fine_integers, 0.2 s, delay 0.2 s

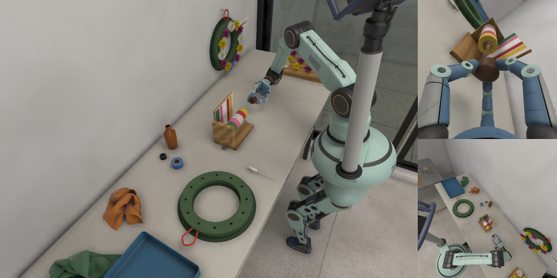R 426 -68 948, 5 100 -8, 91 -1 42, 32, tips 0 -24 145, 21 12 145, -21 12 145. Base. Camera -58 998 1805, 43 -57 -69, -84 -53 -9
42598,-6783,94788,-10611,-15747,-15024,3205,0,-2379,14539,2057,1156,14522,-2134,1242,14520,0,0,0

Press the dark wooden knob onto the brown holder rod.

42539,-1967,94562,-10531,-15775,-14964,1750,-100,917,12636,-1445,-1150,11819,1554,-1223,11435,0,-2,1
